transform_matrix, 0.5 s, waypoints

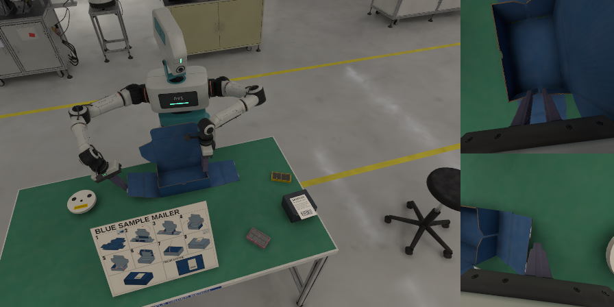R 517 -296 38, -4 34 -94, 11 -93 -34, 0. L 471 104 77, 4 -11 -99, -99 -11 -3, 25. Base. Camera 1449 127 1182, -69 8 -72, 12 99 -1
right matrix: 0.993 0.111 -0.040 0.517 0.118 -0.933 0.339 -0.296 0.000 -0.342 -0.940 0.038; gripper: 0.000
left matrix: 0.105 -0.994 0.042 0.471 -0.988 -0.109 -0.106 0.104 0.110 -0.031 -0.993 0.077; gripper: 0.025
base: 0.000 0.000 0.000

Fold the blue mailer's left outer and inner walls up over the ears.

right matrix: 0.993 0.109 -0.043 0.516 0.118 -0.933 0.339 -0.274 -0.003 -0.342 -0.940 0.067; gripper: 0.015
left matrix: 0.098 -0.995 0.010 0.470 -0.990 -0.099 -0.100 0.105 0.100 0.000 -0.995 0.054; gripper: 0.028
